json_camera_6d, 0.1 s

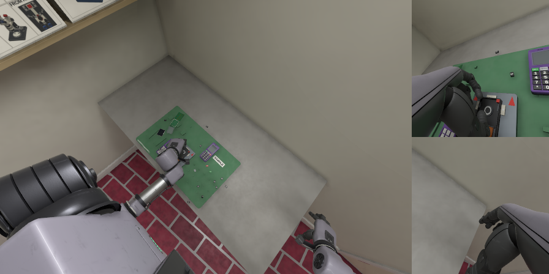R 416 371 667, 0 38 92, 70 -66 27, 96, tips 15 -12 123, 26 105 124, 5 106 125, -16 106 122, -40 102 103. L -127 75 887, 6 39 92, -11 92 -38, 11, tips 15 -28 108, 23 -65 109, 5 -44 74, -11 -40 66, -27 -37 59. Base. Head 45 68. Camera 889, 0 -38 -92
{"right": {"position": [0.416, 0.371, 0.667], "rotation": [-0.712, -0.648, 0.268, 0.702, -0.658, 0.274], "gripper": 0.096, "thumb": [0.015, -0.012, 0.123], "index": [0.026, 0.105, 0.124], "middle": [0.005, 0.106, 0.125], "ring": [-0.016, 0.106, 0.122], "little": [-0.040, 0.102, 0.103]}, "left": {"position": [-0.127, 0.075, 0.887], "rotation": [0.993, 0.076, -0.092, -0.106, 0.919, -0.379], "gripper": 0.011, "thumb": [0.015, -0.028, 0.108], "index": [0.023, -0.065, 0.109], "middle": [0.005, -0.044, 0.074], "ring": [-0.011, -0.040, 0.066], "little": [-0.027, -0.037, 0.059]}, "base": [0.000, 0.000, 0.000], "head": [0.777, 1.181]}

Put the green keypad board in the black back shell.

{"right": {"position": [0.415, 0.371, 0.667], "rotation": [-0.712, -0.649, 0.268, 0.702, -0.658, 0.274], "gripper": 0.096, "thumb": [0.015, -0.012, 0.123], "index": [0.026, 0.105, 0.124], "middle": [0.005, 0.106, 0.125], "ring": [-0.016, 0.106, 0.122], "little": [-0.040, 0.102, 0.103]}, "left": {"position": [-0.127, 0.074, 0.885], "rotation": [0.993, 0.076, -0.092, -0.105, 0.919, -0.379], "gripper": 0.012, "thumb": [0.015, -0.026, 0.108], "index": [0.023, -0.067, 0.109], "middle": [0.005, -0.044, 0.074], "ring": [-0.012, -0.040, 0.065], "little": [-0.027, -0.037, 0.059]}, "base": [0.000, 0.000, 0.000], "head": [0.776, 1.181]}
